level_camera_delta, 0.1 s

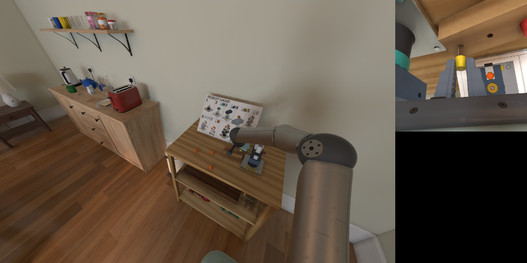R 278 614 588, 36 85 39, -74 0 68, 13. Base. Camera 1486, 0 63 78, 100 0 0

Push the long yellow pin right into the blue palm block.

R500486500500500500487 B500500500
